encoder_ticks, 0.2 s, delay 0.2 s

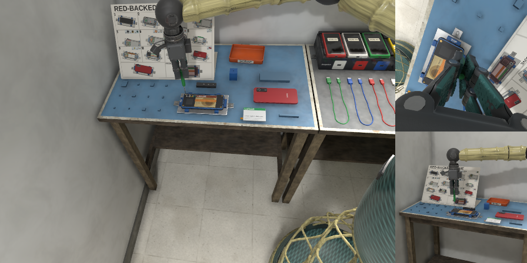R joints 92 23 87 79 92 89 9, 862 -16 959, 0 -1 -100, 73 -68 0, 6. Torso joints 638. Base. Camera 271 425 1585, 46 -37 -81, -72 -69 -9
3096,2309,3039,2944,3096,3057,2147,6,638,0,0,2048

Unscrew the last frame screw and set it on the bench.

3098,2308,3033,2941,3103,3053,1607,0,631,0,0,2048
